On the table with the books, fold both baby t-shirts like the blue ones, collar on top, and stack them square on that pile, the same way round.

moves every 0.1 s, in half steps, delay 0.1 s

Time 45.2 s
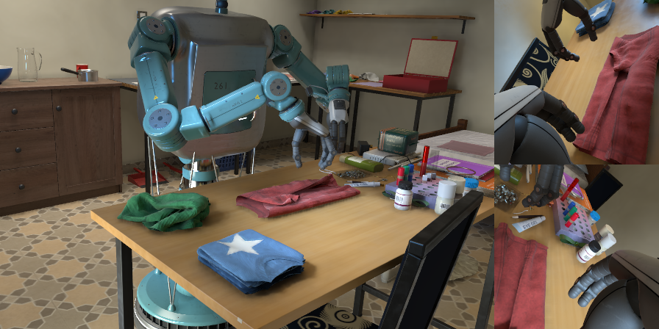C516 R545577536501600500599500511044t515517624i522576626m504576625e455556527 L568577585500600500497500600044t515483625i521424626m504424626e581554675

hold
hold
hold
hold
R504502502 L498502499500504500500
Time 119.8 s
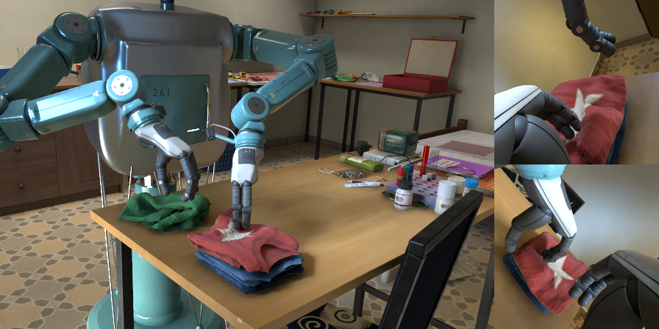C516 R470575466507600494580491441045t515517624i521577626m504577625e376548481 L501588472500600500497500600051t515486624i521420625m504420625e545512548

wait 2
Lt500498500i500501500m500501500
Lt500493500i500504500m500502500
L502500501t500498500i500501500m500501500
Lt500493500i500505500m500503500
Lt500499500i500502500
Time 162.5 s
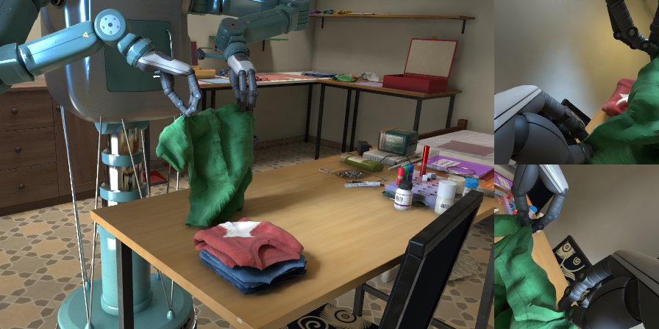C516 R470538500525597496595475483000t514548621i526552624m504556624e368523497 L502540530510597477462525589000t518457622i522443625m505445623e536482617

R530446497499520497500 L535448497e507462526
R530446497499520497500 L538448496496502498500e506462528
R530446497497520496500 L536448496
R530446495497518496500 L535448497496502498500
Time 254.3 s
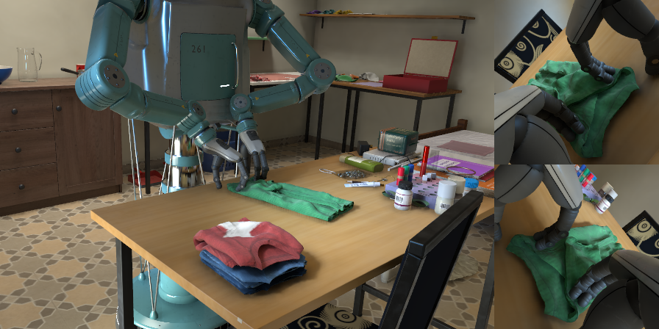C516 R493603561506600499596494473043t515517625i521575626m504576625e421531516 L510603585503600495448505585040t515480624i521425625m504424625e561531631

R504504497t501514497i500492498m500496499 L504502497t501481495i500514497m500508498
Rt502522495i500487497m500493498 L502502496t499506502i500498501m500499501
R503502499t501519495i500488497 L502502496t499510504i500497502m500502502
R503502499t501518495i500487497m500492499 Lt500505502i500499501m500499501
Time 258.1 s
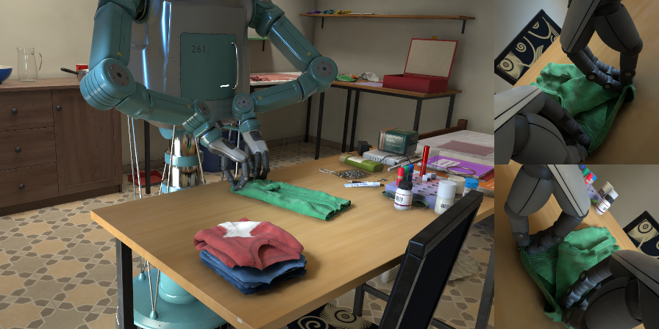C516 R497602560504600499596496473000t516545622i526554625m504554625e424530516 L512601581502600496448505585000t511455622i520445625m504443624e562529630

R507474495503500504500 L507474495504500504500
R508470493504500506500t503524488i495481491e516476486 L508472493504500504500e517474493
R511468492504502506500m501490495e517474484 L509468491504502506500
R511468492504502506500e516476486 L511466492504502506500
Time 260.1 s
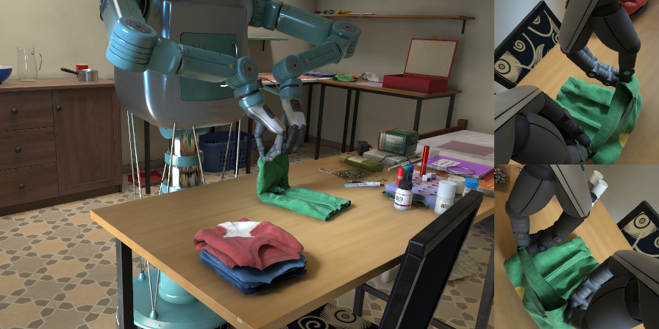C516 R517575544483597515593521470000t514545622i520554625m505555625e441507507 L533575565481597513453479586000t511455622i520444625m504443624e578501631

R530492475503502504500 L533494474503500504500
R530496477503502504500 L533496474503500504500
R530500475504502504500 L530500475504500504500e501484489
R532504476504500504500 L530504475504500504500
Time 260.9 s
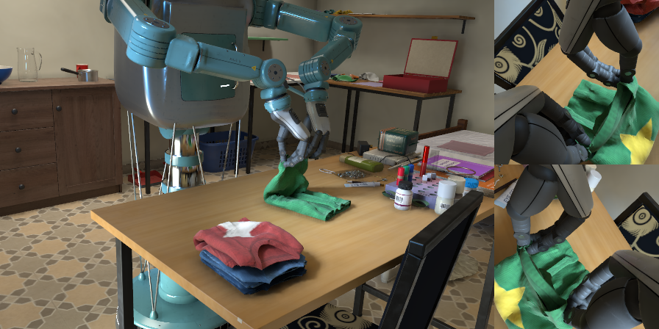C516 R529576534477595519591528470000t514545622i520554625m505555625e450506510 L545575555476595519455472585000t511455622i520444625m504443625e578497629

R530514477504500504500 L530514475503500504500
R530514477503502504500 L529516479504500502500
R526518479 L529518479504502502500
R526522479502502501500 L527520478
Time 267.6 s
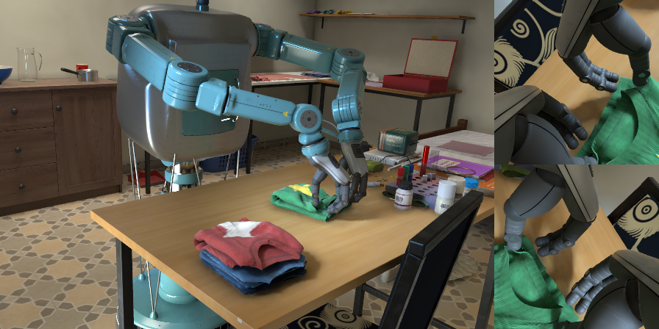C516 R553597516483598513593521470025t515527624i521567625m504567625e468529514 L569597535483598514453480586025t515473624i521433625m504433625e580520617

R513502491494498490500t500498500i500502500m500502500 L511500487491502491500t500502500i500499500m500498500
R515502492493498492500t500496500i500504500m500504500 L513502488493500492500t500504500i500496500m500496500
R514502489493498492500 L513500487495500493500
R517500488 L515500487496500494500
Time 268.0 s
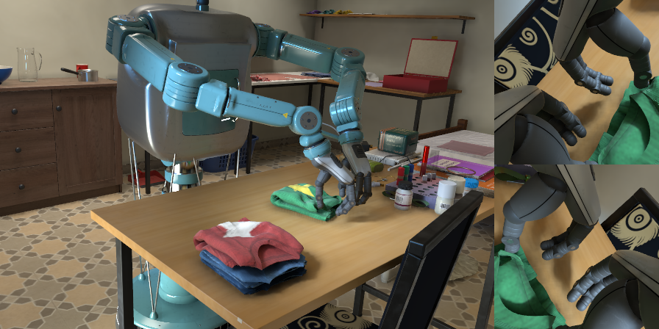C516 R557598514489599508595513470033t515523624i521571625m504571625e468530514 L571598532489599509453487587033t515477624i521429625m504429625e579521617

R516498486497500496500 L515498487496500496500
R516496490497500496500 L514496489497500496500t500501500
R512494490496500496500 L513494491497500496500
R506492492494500495500 L507490495496500496500
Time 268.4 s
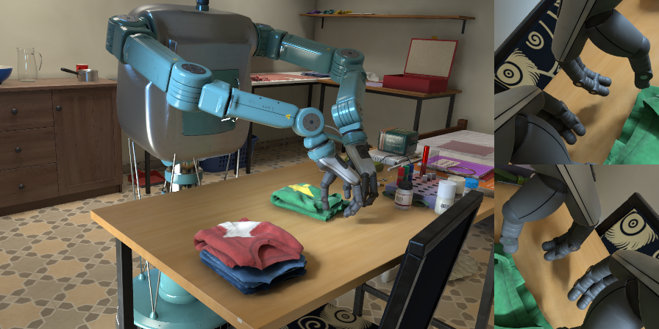C516 R560597512492599506595510470035t515522624i521572625m504572625e470530516 L574597530492599506452491587035t515478624i521428625m504428625e579521616

R500488496495502493500t500499500i500501500m500501500 L503488499495500493500t500501500m500499500
R494482495493504492500e482486478 L502482501493502492500
R490476493494504490500t500498500i500501500m500502500 L504478502491504491500t500501500i500499500
R489472495492504489500i500501500m500501500 L503472504492504489500
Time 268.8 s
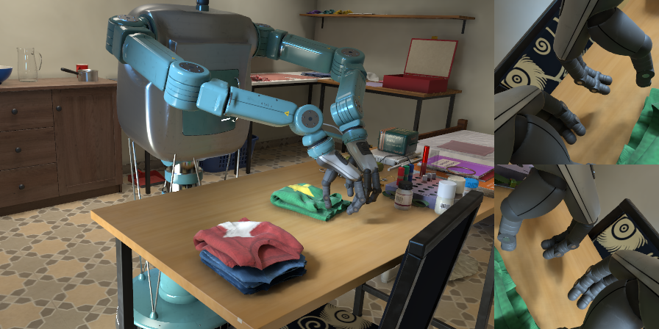C516 R560594510497600501595503468037t515521624i521573625m504573625e467527512 L576594529497600502453497588037t515479624i521428625m504427625e580520618

R487472494492506489500i500501500m500501500 L503470504492504489500t500501500i500499500m500499500
R487470491491506491500 L501468503492506489500t500501500i500499500e509484513
R485468490491506491500 L502470501491506491500e509484513
R486472493491506491500 L500472500491504491500
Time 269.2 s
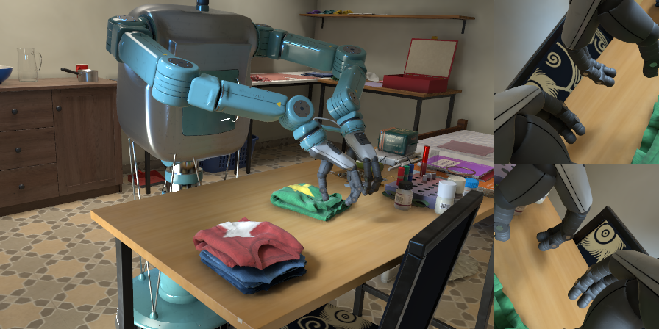C516 R558589508504600496594495465039t515520624i521574625m504574625e462526508 L576589530504600496456505590038t515480624i521426626m504426625e582518621

R484476492492506489500 L497476501491504491500
R477478493492504489500 L489478499491504491500
R464478491493504492500 L476478495491504491500
R449480490493506492500e448494474 L459478493491502491500
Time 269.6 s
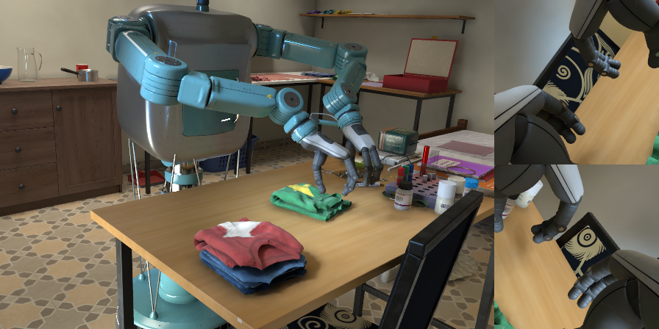C516 R554583506512599489591485462039t515520624i521574625m504574625e456525504 L576583529511599489459514590039t515480624i521426626m504426625e583517623

R434480489491506491500 L445478495491502491500
R425480489490506493500 L434480494493502492500
R422482490492504494500 L432482493492502494500
R426484492494504495500 L435484492492500494500e487504471
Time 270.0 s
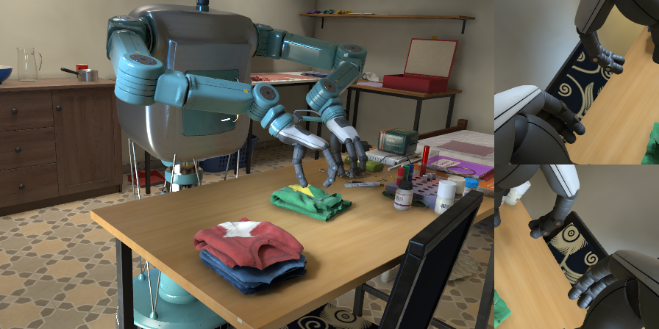C516 R540578504518597481588476460039t515520624i521574625m504574625e439525497 L564578527518597482462523590039t515480624i521426626m504426625e581519620

R432486493494504495500 L440486495494500495500e485502468
R449490495496504496500 L453490495496500496500
R466494496 L470496498
R485498499 L485498499498500499500
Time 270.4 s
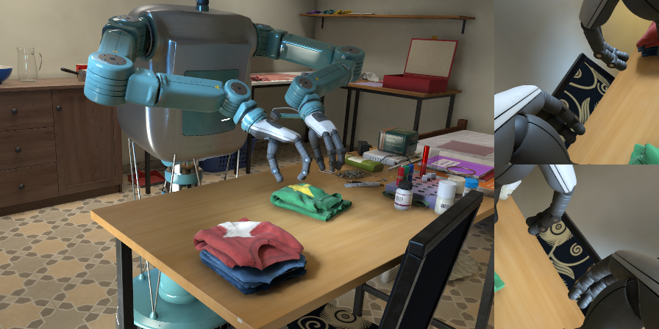C516 R527575502521595477586471458039t515520624i521574625m504574625e428525496 L552575526521595478463528588039t515480624i521426626m504426625e579519614

R496500500
R500500500
hold
hold
B500496500
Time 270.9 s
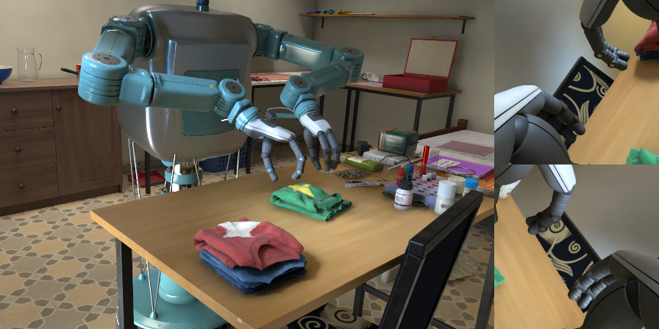C516 R526575502521595477586471458039t515520624i521574625m504574625e427525495 L551575526521595478463529588039t515480624i521426626m504426625e578520614

B498486500
B497472500
B496459500
B495449499
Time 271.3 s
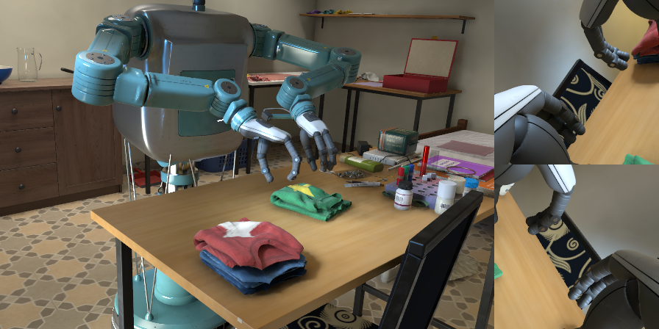C516 R521575499520595477586471458039t515520624i521574625m504574625e423525492 L547575523521595477463529588039t515480624i521426626m504426625e573520611

B494444499
B494443500
B494445500
B495452500
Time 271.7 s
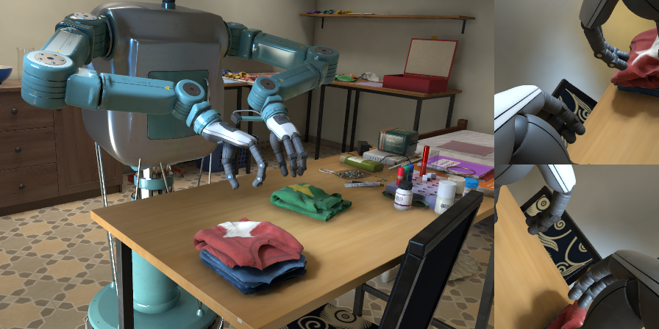C516 R498575483521595477586471458039t515520624i521574625m504574625e398525475 L524575507521595478463529588039t515480624i521426626m504426625e549520593

B496463500
L504500502 B497476500
B499490500
hold
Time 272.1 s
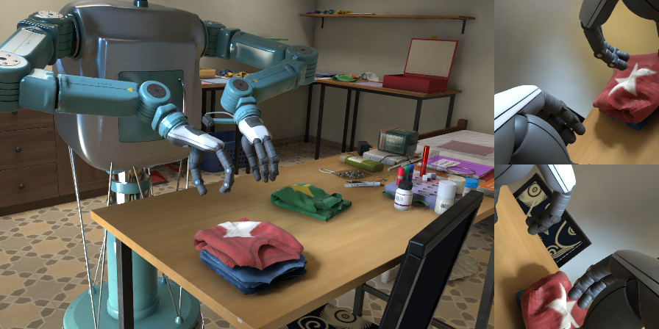C516 R486575475521595477586471458039t515520624i521574625m504574625e388525468 L512575498521595478463529588039t515480624i521426626m504426625e539520586

hold
hold
hold
hold
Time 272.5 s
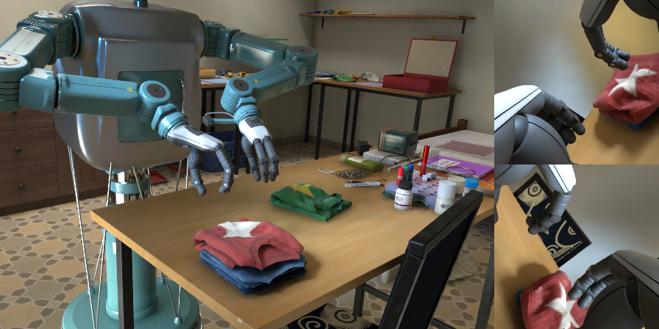C516 R487575475521595477586471458039t515520624i521574625m504574625e388525468 L512575499521595478463529588039t515480624i521426626m504426625e539520586

hold
R498502499499500497500t500499500i500501500m500501500 L497502496498500499500t500501500i500499500m500499500
R495504497498502495500t500498500i500502500m500502500 L494504495494500499500t500502500i500498500m500498500
R494506495498504490500 L489506490492498498500
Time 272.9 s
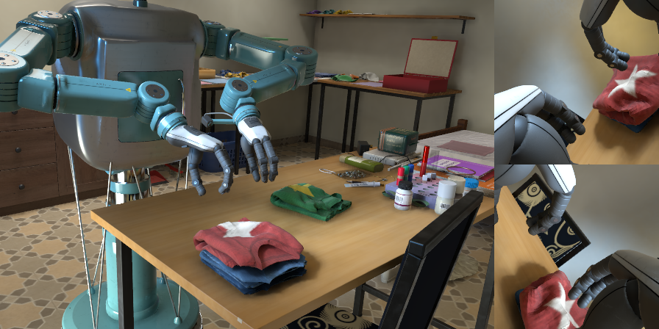C516 R486575474522595477585469458041t515519624i521575625m504575625e387526468 L512575498522595476464531588040t515481624i521425626m504425625e539520586

R492508494497506487500t500497500i500502500m500502500 L484508487487498498500t500503500i500498500m500498500
R488512492496506485500i500502500m500502500 L480510481483498498500i500498500
R485514490496506482500t500498500i500502500m500502500 L477514479481498497500t500502500m500498500
R485516490495506479500t500497500i500503500m500503500 L475516479479498496500t501503500i500498500m500498500
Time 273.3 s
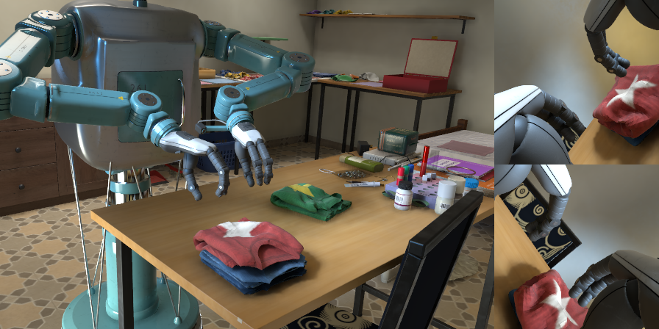C516 R484577472531591473580459455046t515517624i521577625m504577625e382530470 L508577494523591466463541583045t515483624i521423626m504423625e536526584

R485516490496506478500 L476518477477498497500i500498500m500498500
R486518488496506478500t500497500i500503500m500503500 L478518478477498497500t500503500i500497500m500497500e478534487
R488518487495506479500 L477518479479498498500t500502500m500498500e478530487
R490518488496504482500t501497500i500503500m500503500 L480516481481500497500t500503500i500497500m500497500
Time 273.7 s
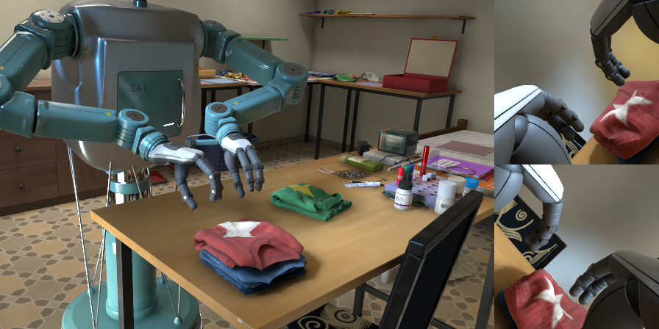C516 R482581470544584468570446454052t515514624i521580625m504581625e376537472 L503581489526584452462554575051t515486624i521420626m504420626e531534581

R491516491496502482500i500502500 L484518483483500498500
R494518490496502485500t500497500i500503500m500503500 L487520485485500499500t500503500i500497500m500497500
R494520490496502487500 L489520486486500497500
R496522489496502487500t500497500i500503500m500503500 L492522485486500497500t500503500i500497500m500497500
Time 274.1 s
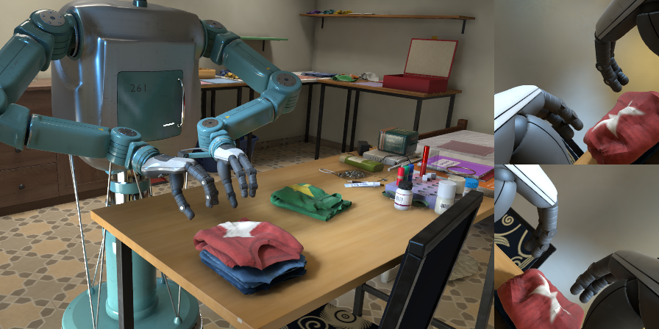C516 R481584468552578465563437454058t515511624i521583625m504584625e372542475 L500584485527578443463563568057t515489624i521417626m504417625e527540579

R497524487496500487500 L492524485487500498500
R500526487497500487500t500496500i500503500m500503500 L493526483487498498500t500504500i500497500m500497500
R500528487497500487500e502518510 L493526483487500498500t500502500
R501526489497500487500t500497500i500503500m500502500 L496526485487500498500t500503500i500497500m500497500
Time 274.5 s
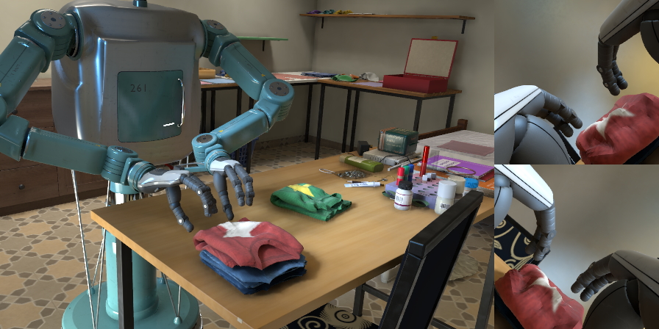C516 R481589465559572463557430456064t515507624i521586625m504587625e372546478 L499589481528572436464570562063t515492624i521414626m504414625e522545578

R501524489496500489500t500498500m500502500 L498524486487500498500e478516491
R501522489496500489500t500498500i500502500 L497522487489500499500t500503500i500498500m500498500
R500518491497500492500t500498500m501502500 L497516487492500498500i500498500m500498500
R501514494498500495500i500501500 L499514493
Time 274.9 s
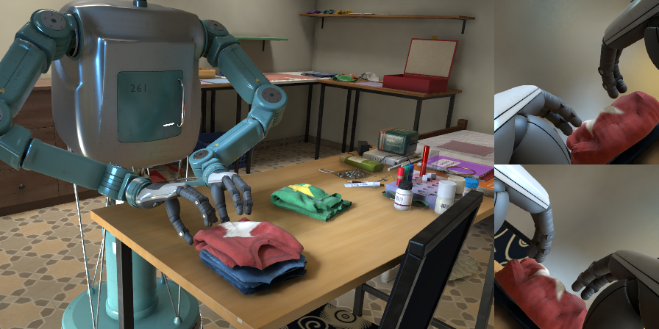C516 R481594463565566462551425458068t515505624i521588625m504588625e372550480 L498594478529566431465575556068t515495624i522412626m504412625e517549576

R500508496m500501500 L500508496497500501500
L501504498
L500502500498500499500
L500500500
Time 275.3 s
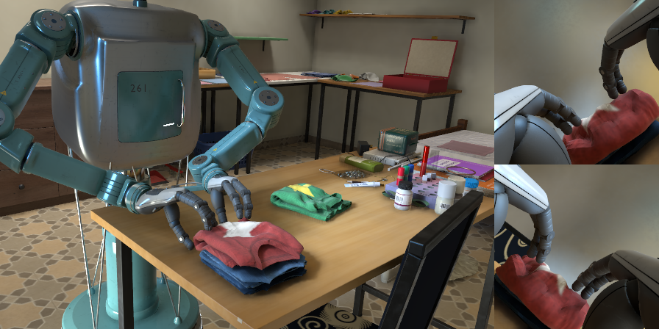C516 R481595462565565462550425458070t515505624i521589625m504589625e373551481 L498595477529565430465576555069t515495624i522411626m504411625e516550576

hold
hold
R502500496 L502500496
R504500493t500499500i500501500m500501500 L505500494t500501500i500499500m500499500
R508500488 L512500490
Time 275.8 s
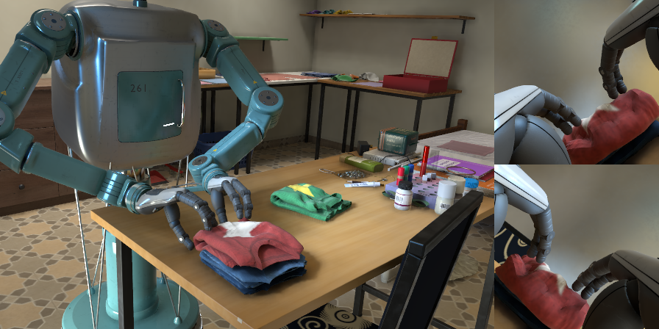C516 R481595462565565462551425458070t515504624i521589625m504589625e373550481 L499595477529565430465576555070t515496624i522411626m504411625e516550576

R513500484t500498500i500502500m500502500 L515500487t500502500i500499500m500499500
R514500480 L517500484
R513500478 L518498482t500502500i500499500m500498500
R513500479t500499500 L518498482
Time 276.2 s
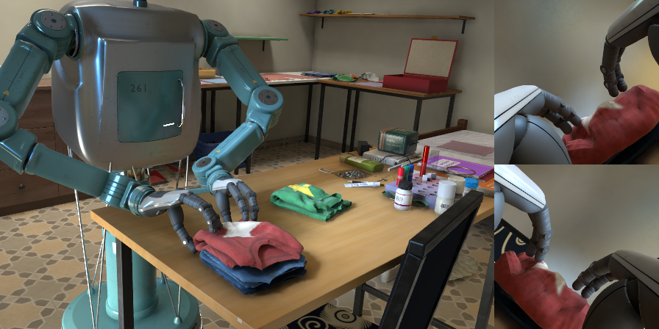C516 R484595458565565462551425458073t515503624i521591625m504591625e375551480 L502595474529565430465576555072t515497624i522410626m504409625e516549575

R512498481i500501500m500501500 L515500483i500499500
R509498487 L511500487
R505500489 L508500493e501492494
hold
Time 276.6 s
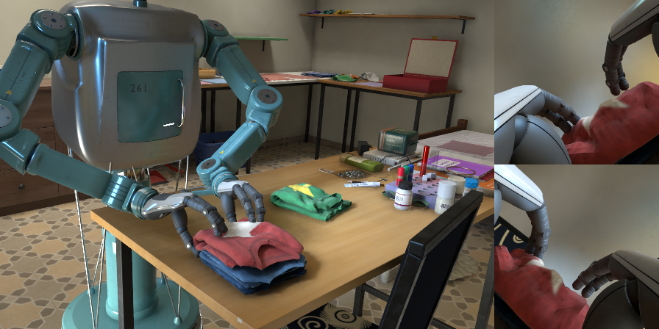C516 R486595455565565462551425458075t515502624i521591625m504592625e377550480 L505595471529565430465576555074t515498624i522409626m504408625e515549574

L503500499
hold
Lm500501500
R500500500
R500498500t500502500i500499500m500499500 L500498500t500498500
Rt500507500i499496500m500498500 Lt501493500i499504500m501502500
R500498500t500502500i500499500m500499500 L500498500t500498500i499501500m500501500
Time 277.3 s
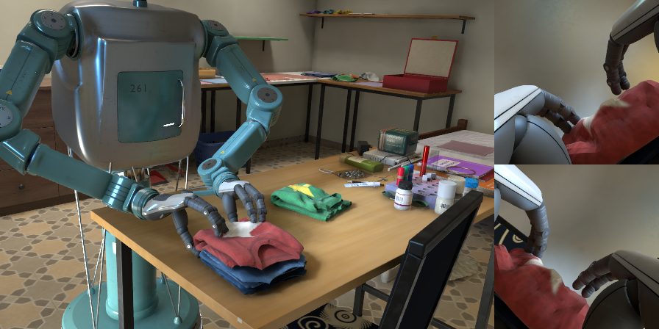C516 R486594454565565462551425458073t515503624i521591625m504591625e377550480 L505594471529565430465576555073t515497624i522409626m504409625e515548573

Rt500506500i500496500m500497500 Lt500493500i500505500m500503500
Rt501500500i500499500m501500500 Lt500501500i500499500m500500499
R499498502t500505500i500497500m500498500 L500498500t500495500i500502500m500502500
R499496502t500501500m500498500 L500496500t501487500i500508500m500505500
Rt500502500m500499500 Lt501478498i500514500m500508500
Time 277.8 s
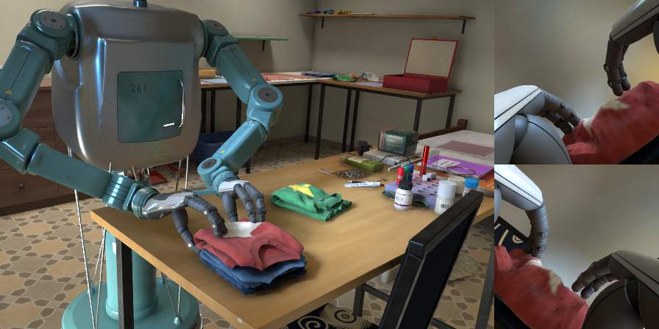C516 R486594455565565461551425458065t515509624i521587625m504589625e377550480 L505594471529565430465576555064t515491625i521412626m504411625e516547573

R500496500t500510500i500493500m500496500 L500496500t502471494i500520497m500512498
Rt500503500i500496500m500495500 L500496500t501477494i500517497m500513498
R499496502t500504500i500495500m500495500 L500496500t500490497m500511499
R499496502i500496500m500495500 Lt499501501i500502500
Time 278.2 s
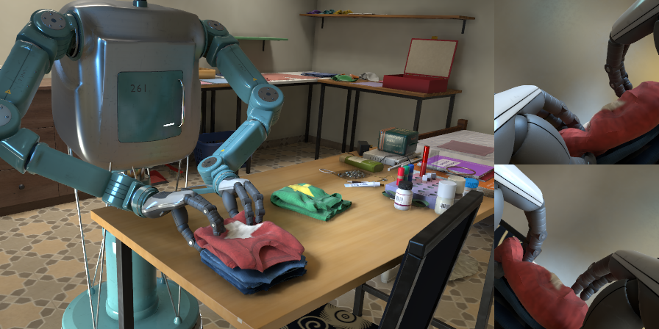C516 R486593455565565462551425458054t515514625i521582626m504585625e377550480 L505593471529565430465576555017t517462620i521434623m504426624e516547573

Rt500503500i500495500m500495500 L500496500t499505503i500499501m500503501
R500496500t500503500i500495500m500495500 Lt499510503i500495501m500499501
Rt500504500m500495500 Lt499515503i500492502m500496501
Rm500499500 Lt499515502i500492501m500495501
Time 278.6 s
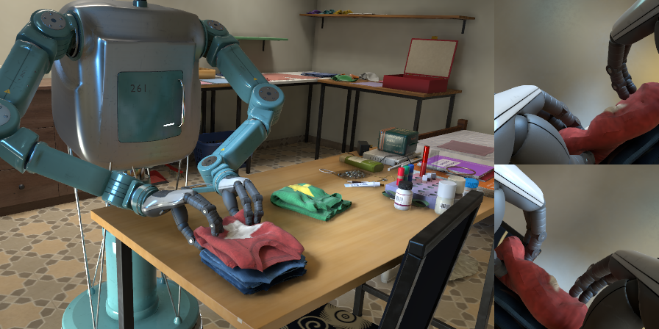C516 R486593455565565462551425458046t515516625i521576626m504579625e376550480 L505593471529565430465576555023t516469623i521432624m504429624e516547573

Rt500510498i500493499m500496499 Lm500497501
Rt500503500i500496500m500495500 L499500502t500502500i500501500m500502500
R497500501t500508499i500494499m500496499 L499498502m500503500
Rt501517496i500489497m500493498
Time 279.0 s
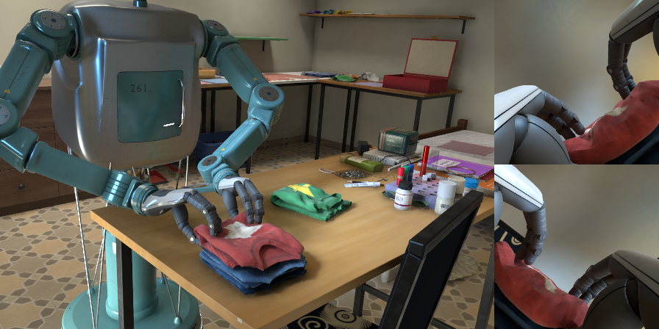C516 R486592455565565462551425458035t515523624i521571625m504574625e376550480 L505592471529565430465576555038t515480624i521427625m504427625e516547574

Rt502521494i499486496m500492498
R500500500t501512497i500492498m500494499
Rt500503500i500497500
R500498500t499497502i500500501m500499501 Lt501494500i500503500m500502500
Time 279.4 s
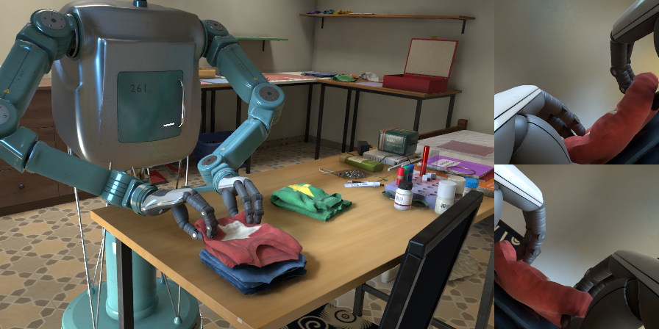C516 R486592455565565462551425458010t517539620i521560622m504566623e376550480 L505592471529565430465576555035t515479624i521428625m504428625e516547574

Rt499495502i500501501 Lt500499500i500501500
Rt499495502i500501501 Lt500498500i500502500
Rt500496502m500499501 Lt501490498i500507499m500505499
Rt500497501i500501501 Lt500499500i500501500m500501500
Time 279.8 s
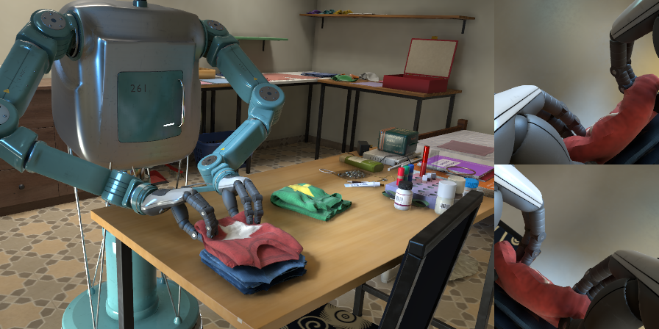C516 R486592455565565462551425458016t515533623i521562624m504566624e376550480 L505592471529565430465576555028t516475624i521432625m504431625e516547574

Rt500498501 Lt500493499i500505499m500503499
Lt499504502i500497501m500498501
Rt500498500 Lt499504501
Rt500499500
Lt500502500
